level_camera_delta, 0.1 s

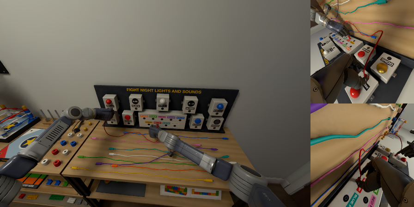R 11 574 563, 16 33 93, -96 25 7, 8, tips 15 31 124, 16 63 125, 6 44 74, -10 40 66, -21 39 60. L -309 446 590, -7 31 95, -90 -43 7, 8, tips 15 -30 124, 15 -63 126, 6 -43 73, -10 -40 65, -21 -39 59. Base. Camera 628, 0 54 84, 100 0 0

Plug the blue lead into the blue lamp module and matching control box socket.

R494487482500507502499t500501500i499501500m500500500r500500500l500500500 L504486481501491497501t500500500i500500500m500500501r500500501l500500501 B500500500
